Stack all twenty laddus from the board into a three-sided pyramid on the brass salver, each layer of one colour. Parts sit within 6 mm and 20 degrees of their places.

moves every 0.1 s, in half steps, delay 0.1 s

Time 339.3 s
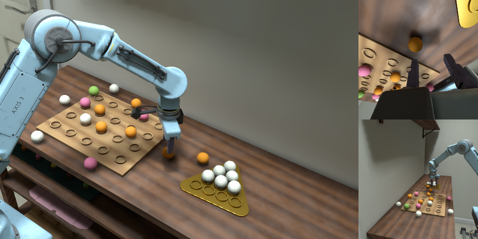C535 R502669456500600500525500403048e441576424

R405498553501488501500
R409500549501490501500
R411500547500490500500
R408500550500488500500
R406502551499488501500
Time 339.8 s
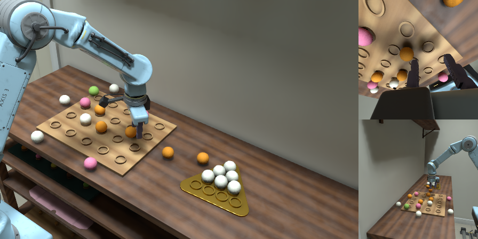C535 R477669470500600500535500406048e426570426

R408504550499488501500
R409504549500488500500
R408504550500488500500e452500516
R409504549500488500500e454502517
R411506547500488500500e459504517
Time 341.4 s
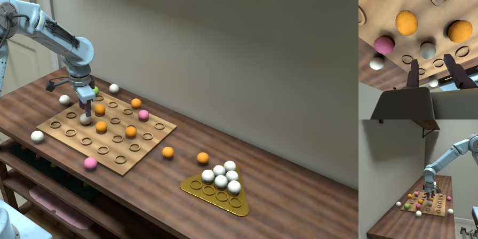C535 R432673494500600500555500417048e405571434

R501530499
R500522497
R503516497
R501508499
hold
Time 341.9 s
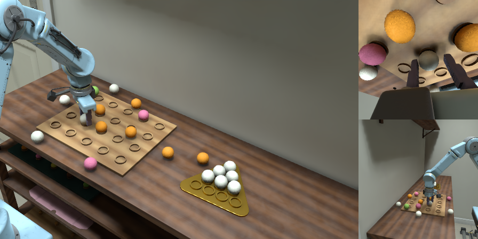C535 R433681493500600500555500417048e406574438

R500500500
R500500500500500500485
hold
R500500500
hold
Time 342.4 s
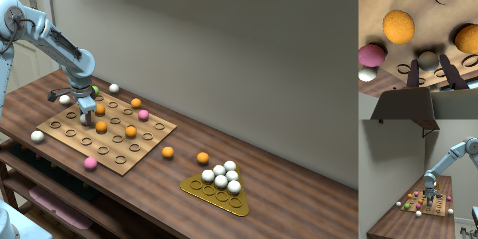C535 R433681493500600500555500417037e406574438

hold
hold
R500482500500500500497
R503462497
R510446491500496500500
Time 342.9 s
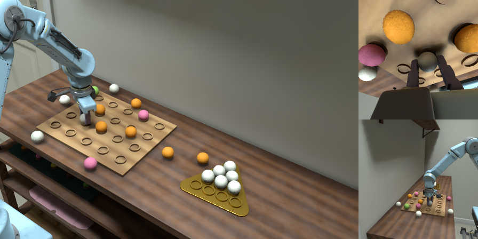C535 R433680493500600500555500417035e406573437

R527444482500492500500
R553458463500492500500
R575478449500492500500
R588488443499490499500
R590492441499488499500
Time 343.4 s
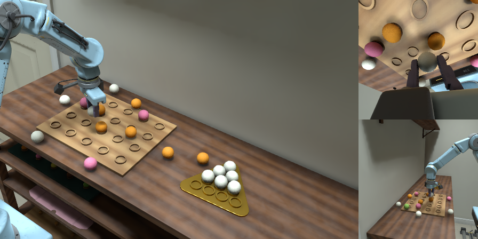C535 R441668487500600500559500420035e410568428

R588496440500490500500
R588498440500490500500
R588498443500490500500
R590498441500490500500
R588498440500490500500
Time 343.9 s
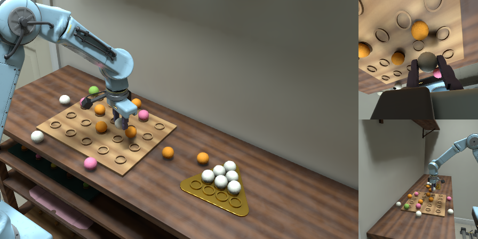C535 R468667470500600500568500427035e422567421

R588498440499490499500
R590500441499490499500
R588502443500490500500
R590502441500490500500
R591504440500490500500
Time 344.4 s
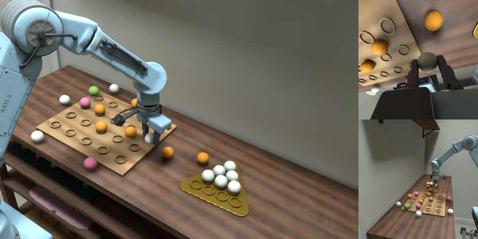C535 R492667453500600500575500434035e435569416

R591504440500490497500
R587504441500490497500
R588502443500490500500
R590506441500490500500
R591508440500490500500
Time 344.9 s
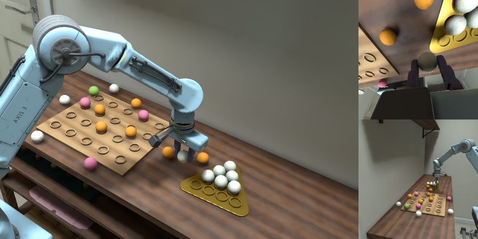C535 R514668439500600500581500441035e450575411

R584510444500490500500
R577514448499490499500
R562518458500490497500
R544514471501492499500
R531510481500494500500
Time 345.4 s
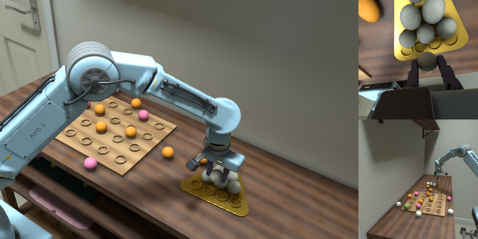C535 R538671423500600500586500450035e466585405

R513506491
R506502498
R501500499
hold
R500504500
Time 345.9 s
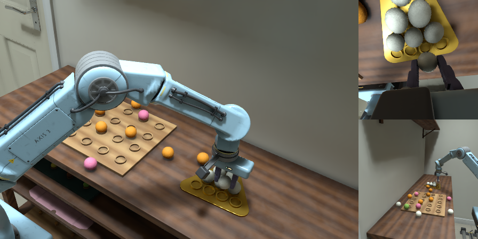C535 R543673420500600500588500452035e469588403

R500520500
R500538500
R501538499
R501530499
R500522500
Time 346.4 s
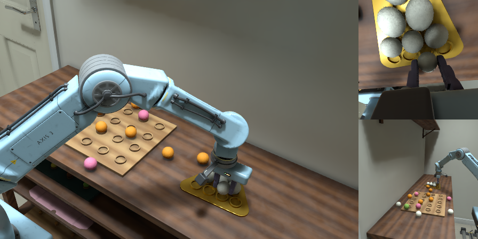C535 R543679420500600500588500452035e471590404

R499516501
R500508500
R501504501500498500513
hold
R500500500
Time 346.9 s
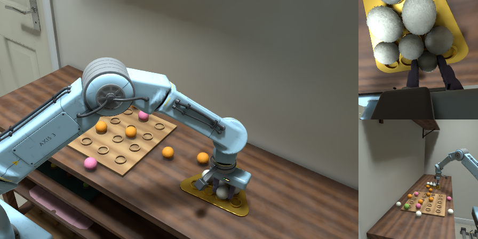C535 R543683420500600500588500453037e472592404

hold
hold
hold
R499480501
R494460502
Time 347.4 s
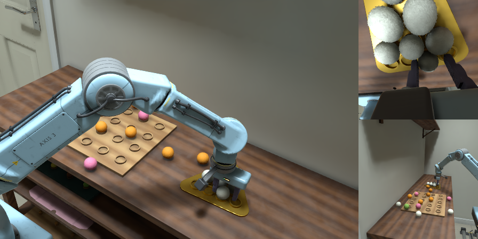C535 R543683420500600500588500453048e472592404

R480446507500502500500e468468507
R462448512500504500500
R432464523500504500500
R406484530500504500500
R396496536500504500500
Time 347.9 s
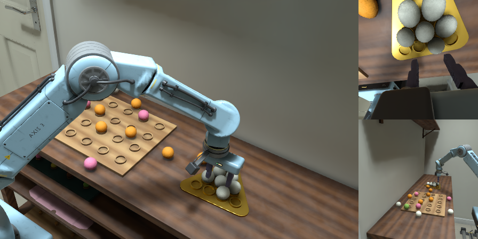C535 R534671423500600500587500451048e463582405

R395496535500504500500
R393496533500504500500
R390498536499504501500
R393500536500504503500
R393500536501504501500
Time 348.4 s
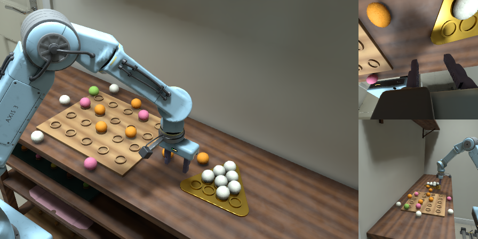C535 R505670432500600500585500447048e443569408

R396498534500504500500
R393500536500504500500
R396500536500504500500
R395500535499504501500
R392502535500506503500
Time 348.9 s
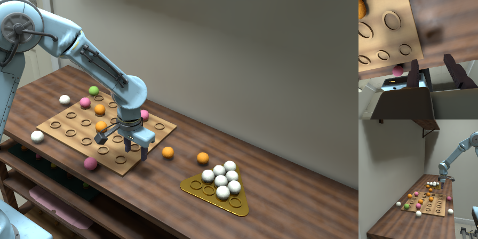C535 R479670441501600500583500444048e426562408

R393504536
R395504535500504500500
R393504536500504500500
R395502535500504500500
R395504535499504501500
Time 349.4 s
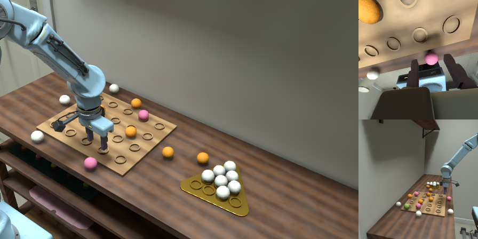C535 R446670452501600500580500440048e413559407

R395506535500504503500
R395506535501504501500
R393506536500504500500
R397508535500504500500
R408510531501504501500
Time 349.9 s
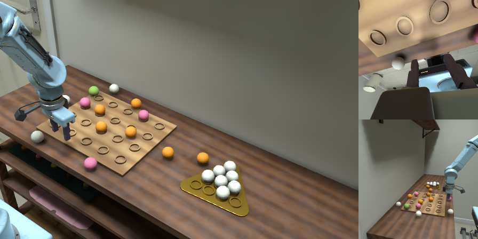C535 R417672462500600500578500437048e402558410

R425508524501504501500
R448506520499504501500
R464506513
R481504506500502500500
hold
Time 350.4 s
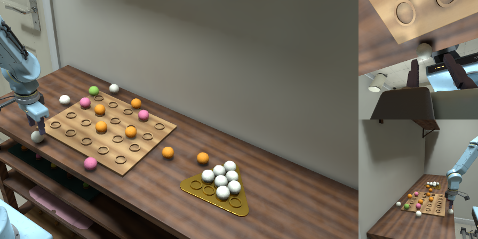C535 R399674468500600500575500434048e396560415

hold
hold
R497518500
R496538498e491514529
R497540500e493514531
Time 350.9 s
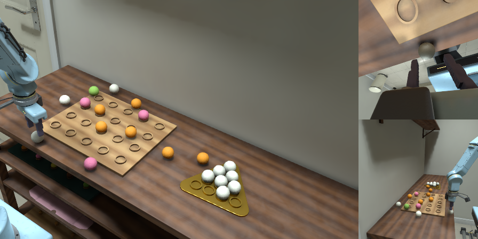C535 R398677468500600500575500434048e395561416

R500530497e497512524
R503520497e501508516
R501514499e499506511
R501508499
hold
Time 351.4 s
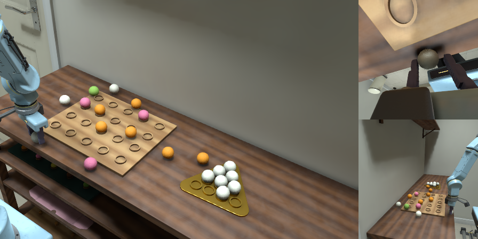C535 R398683468500600500575500434048e394563422

hold
R500500500500500500485
hold
hold
hold
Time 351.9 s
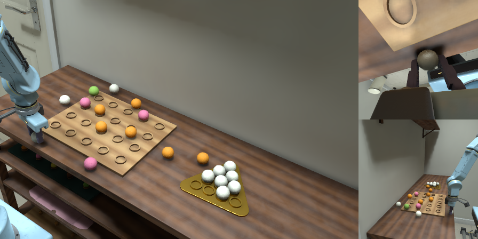C535 R398684468500600500575500434037e394564422

hold
hold
R500482500500500500497
R501462499
R512446495
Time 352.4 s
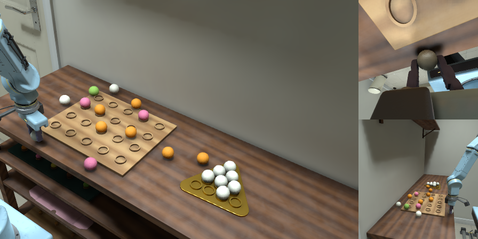C535 R398681468500600500575500434035e394563421

R527440492500502500500
R556450482500506500500
R584470474500506500500
R599484470500506500500
R601490469500506500500
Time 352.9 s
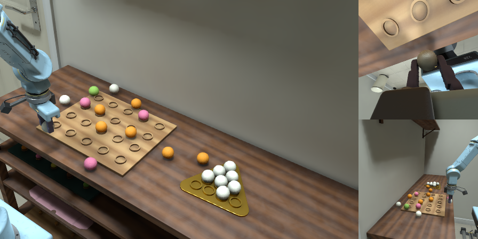C535 R413669463500600500572500431035e399558409

R601494469500506500500
R600496468500506500500
R601496469500506500500
R599496470500506500500
R602498468499506499500
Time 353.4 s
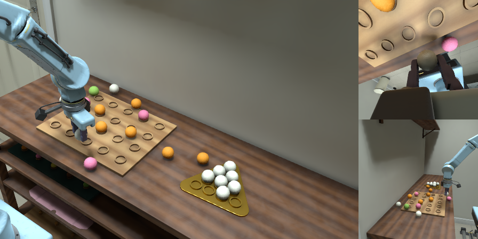C535 R440667455499600500568501427035e407557406

R602498468499506499500
R601498469
R604500469500506500500
R601500469500506500500
R600500468501506499500
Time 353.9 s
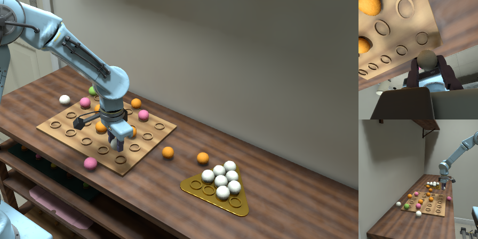C535 R468667446499600500564500424035e419560408

R600500468500506497500
R601502469499506499500
R604502469500506500500
R601502469500506500500
R598502469500506500500
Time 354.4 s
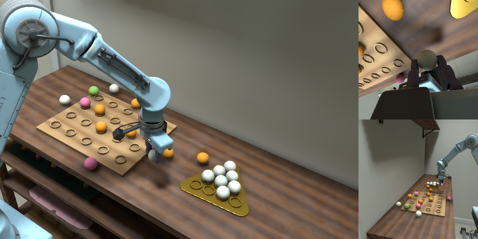C535 R496668437499600500560500420035e434566410

R601506469500506500500
R602508468501506499500
R597508470500506497500
R585510472499506499500
R571514477500504500500
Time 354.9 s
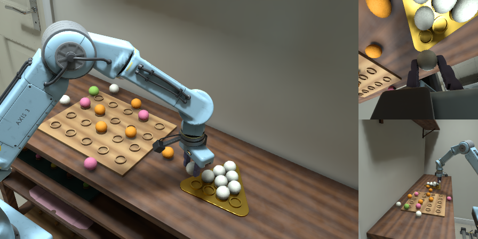C535 R523669428500600500556500417035e452576411

R552514483501504499500
R535510491501504499500
R516504497
R504502499
R500498500499500499500
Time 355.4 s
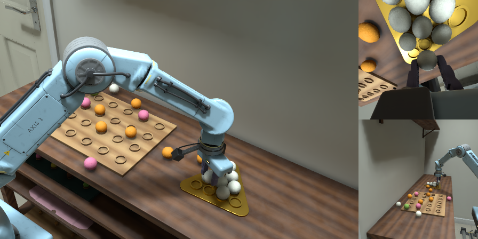C535 R534672425500600500554501416035e462584410

hold
R500504500
R500520500
R500536500
R500538500
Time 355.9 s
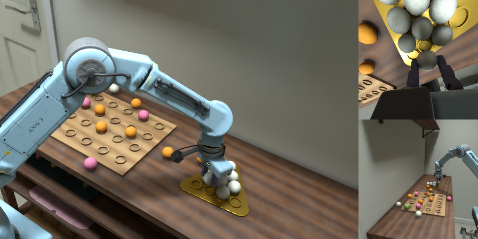C535 R534675425500600500554500416035e462584411

R500532500
R500522500
R500514500
hold
R500504500500500500513
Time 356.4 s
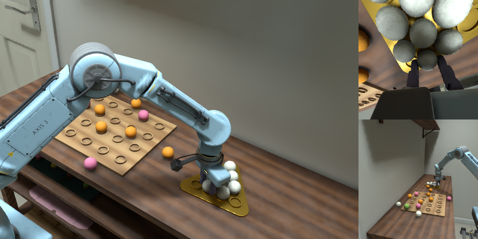C535 R534682425500600500554500416035e464587412

hold
hold
hold
hold
hold
R499480501
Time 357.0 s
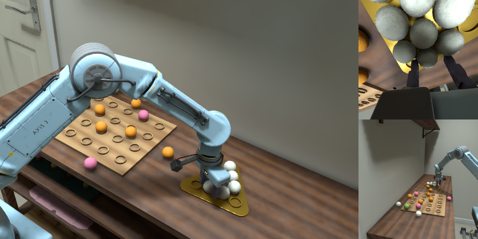C535 R533682425500600500554500416048e465587412

R496462504
R484446512500492500500
R470446521500484500500
R444462539500480500500
R420484555500476500500
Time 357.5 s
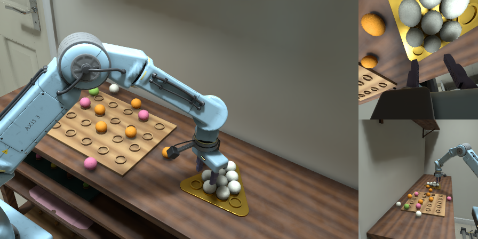C535 R529671429500600500560500420048e459582411

R410496564500476500500
R411496563500476500500
R410496564499476501500
R409496563499474501500
R409496563500474500500e447480518
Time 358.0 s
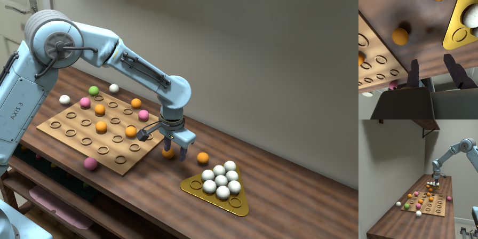C535 R504669446500600500577500436048e444573414

R411498563500476500500
R413500564501476501500
R413498562501476501500
R409498563500476500500
R410500564500476500500
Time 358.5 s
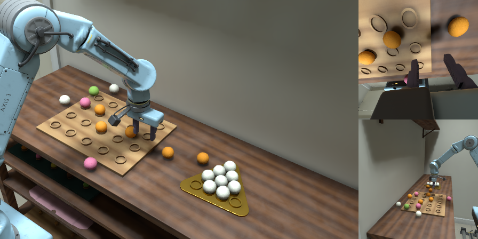C535 R480668463500600500589500455048e431568418

R411502563500474500500
R411500563500476500500
R410500564500476500500
R411502563500476500500
R414504563499476501500
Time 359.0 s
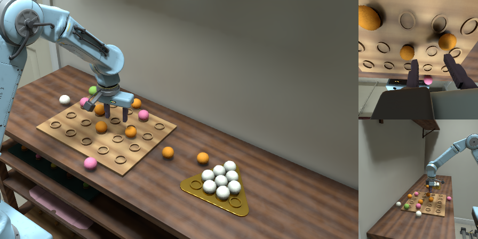C535 R456669480501600500597500477048e421568423

R413504564499474501500
R414502563500476500500
R413504562501476501500
R413504562501476501500
R413504562500476500500
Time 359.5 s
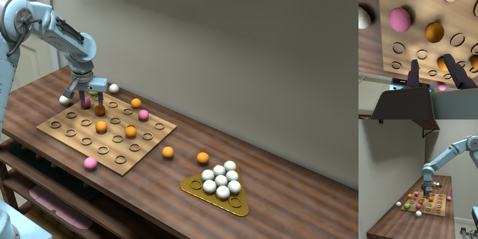C535 R432670498500600500600500500048e413571432

R414506563500476500500
R417510560500474500500
R428512551500476500500
R439514543501476499500
R458514532503480500500
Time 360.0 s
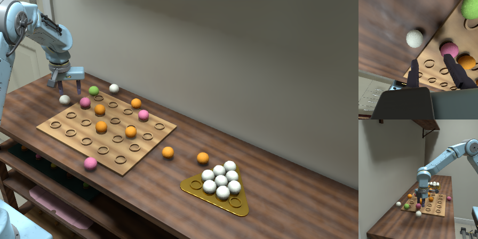C535 R411672512500600499598500521048e406577442

R472510520501486501500
R487504509
R496502504500498500500
R500500500
hold
R500504500
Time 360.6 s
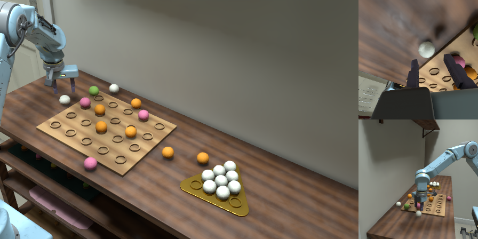C535 R405674517500600500595500532048e404581446

R500522500
R500538500
R500540500
R501530501
R501522501
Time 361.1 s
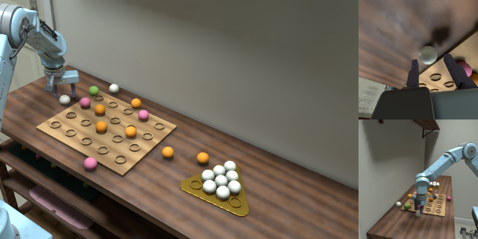C535 R404680517500600500595500532048e404583448

R503516500
R503508500
hold
hold
R500500500500500500485
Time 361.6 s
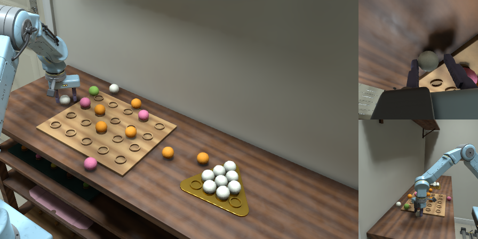C535 R405684517500600500595500532048e404585450

hold
hold
hold
hold
hold
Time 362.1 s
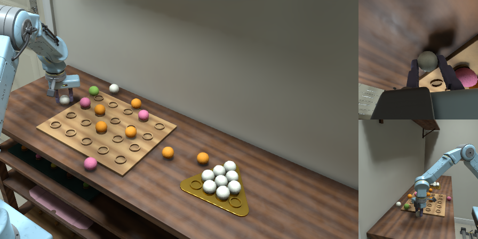C535 R405684517500600500595500532036e404585450

R500500500500500500497
hold
hold
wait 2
R500482500
R501460499
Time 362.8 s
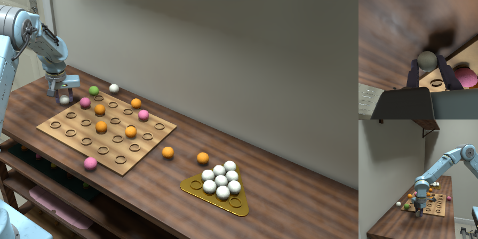C535 R405684517500600500595500532035e404585450

R510444491
R524440482500498500500
R550450463500496500500
R575466446500496500500
R589482437500496500500e531468454
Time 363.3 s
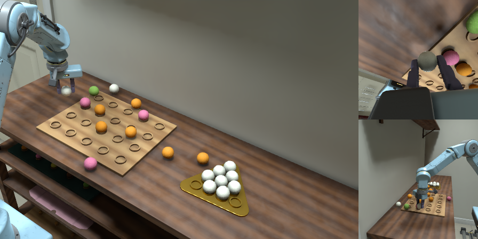C535 R411671513500600500594500533035e407577442

R587490436
R586494437500496500500
R587496436
R587496436499496499500
R586496437499496499500
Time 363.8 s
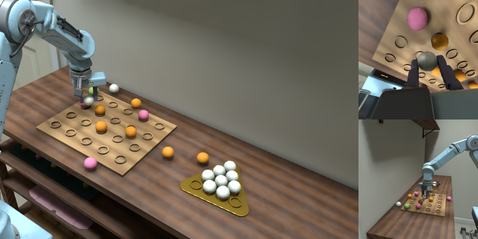C535 R435668495500600501593500536035e416570430

R587496438500496500500
R590496436500496500500
R587496436
R586498437499498499500
R589498434499496499500
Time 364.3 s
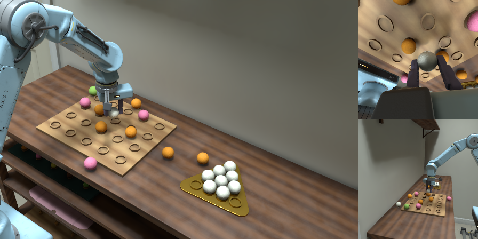C535 R459667478500600500592500540035e426567420

R587498436500496500500
R590500436500496500500
R589502437500496500500
R586502437
R587500436500498500500
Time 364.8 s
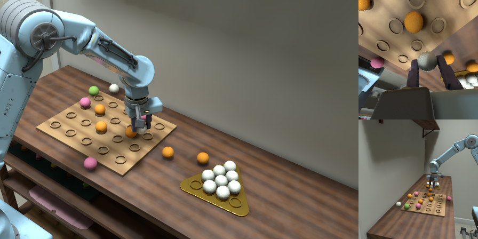C535 R483667460500600500590500543035e436568412

R587502438500496500500
R590502436499496499500
R589502437499496499500
R586502437500496500500
R589504434500496500500
